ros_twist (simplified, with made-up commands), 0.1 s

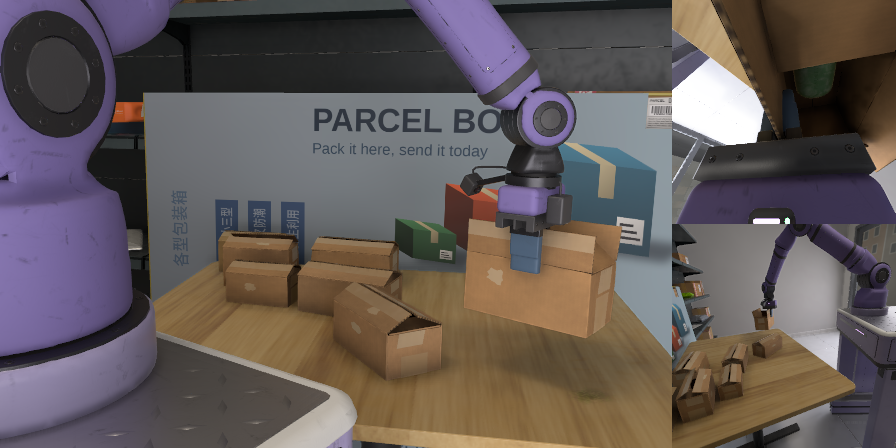R 828 -238 927, -1 0 -100, 99 -12 -1, 2. Camera 28 -481 1135, 81 56 -19, 57 -82 0

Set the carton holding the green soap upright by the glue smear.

twist: {linear: {x: 0.004, y: -0.014, z: -0.159}, angular: {x: 0.00, y: 0.00, z: 0.00}}
gripper: {position: 0.003}
